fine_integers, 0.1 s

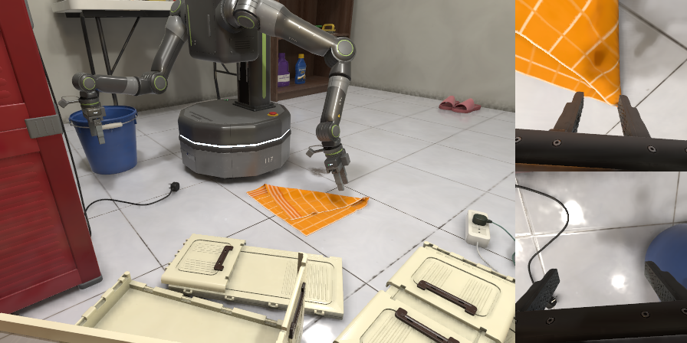R 581 -95 230, 0 0 -100, 0 -100 0, 110. L -75 592 84, -20 27 -94, -91 -40 7, 44. Camera 820 1244 634, -55 -72 -42, -79 61 -1
58103,-9531,22994,31388,-8,-46,11000,-7478,59227,8383,-24837,16471,4826,4364

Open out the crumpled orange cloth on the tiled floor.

58118,-9533,22986,31388,-8,-51,11000,-5296,58895,8654,-22207,20541,3824,4364
